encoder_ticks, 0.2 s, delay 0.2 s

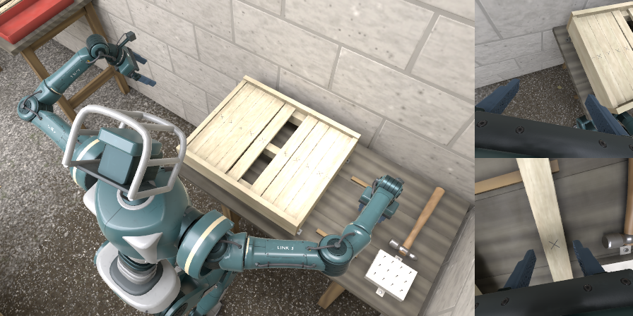R joints 91 60 -104 59 -83 78 -2, 516 -517 68, 1 0 -100, 1 -100 0, 63. L joints 83 92 -56 113 -76 79 -6, 420 390 303, 51 -28 -81, -49 -87 -1, 110. Torso joints 260. Base. Camera -117 -489 1287, 38 34 -86, 60 -79 -5
3080,2734,866,2724,1106,2938,2024,63,2994,3094,1405,3335,1188,2946,1984,110,260,0,0,2048

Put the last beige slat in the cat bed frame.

3064,2743,866,2737,1104,2920,2029,60,2994,3093,1406,3335,1188,2947,1985,110,260,0,0,2048
